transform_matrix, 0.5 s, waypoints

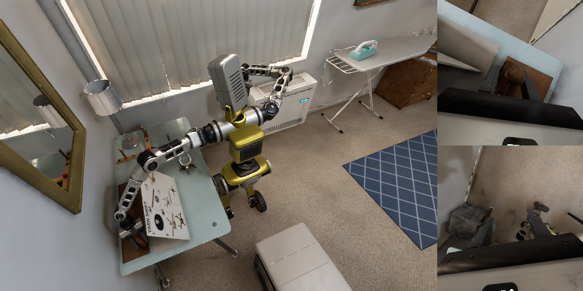R 459 -283 951, 0 0 -100, -79 -62 0, 64. L -223 704 817, -49 -7 -87, -15 99 0, 40. Base. Camera -714 399 1947, 61 -22 -76, -42 -90 -7
right matrix: 0.617 -0.787 0.002 0.459 -0.787 -0.617 0.002 -0.283 0.000 -0.003 -1.000 0.951; gripper: 0.064
left matrix: -0.856 -0.148 -0.495 -0.223 -0.130 0.989 -0.071 0.704 0.500 0.004 -0.866 0.817; gripper: 0.040
base: 0.000 0.000 0.000

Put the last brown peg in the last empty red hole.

left matrix: -0.855 -0.148 -0.496 -0.224 -0.130 0.989 -0.070 0.703 0.501 0.005 -0.865 0.818; gripper: 0.000
